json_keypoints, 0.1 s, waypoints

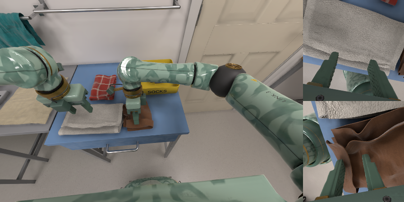R 398 38 836, -34 1 -94, 94 1 -34, 30. L 410 232 915, 8 -1 -100, 1 -100 1, 50. Base. Head -5 55. Camera 172 -6 1281, 57 -5 -82, -9 -100 0
{"right": {"points": [438.7, 37.3, 948.5, 374.2, 37.9, 844.2, 421.3, 38.2, 827.1]}, "left": {"points": [400.2, 232.6, 1034.1, 410.4, 196.7, 914.8, 410.0, 266.7, 914.3]}, "base": [0.0, 0.0, 0.000], "head": [-0.087, 0.961]}

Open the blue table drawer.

{"right": {"points": [438.4, 37.5, 949.7, 374.9, 38.2, 844.8, 422.1, 38.5, 828.2]}, "left": {"points": [400.1, 231.6, 1034.1, 410.7, 196.6, 914.6, 409.7, 266.6, 914.5]}, "base": [-0.2, -0.3, 0.000]}
